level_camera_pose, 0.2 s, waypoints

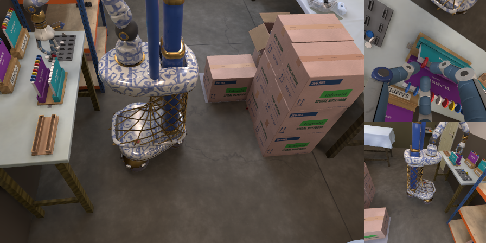R -607 966 1127, 1 100 0, 13 0 -99, 18, tips 0 -18 146, 14 8 146, -14 8 146. Base. Camera 1915, 4 80 59, 100 -6 0
R348742532501600500513500401018t500500500i500500500m500500500 B500500500

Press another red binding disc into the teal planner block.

R348745532501600500513500401020t500499500i501501500m499501500
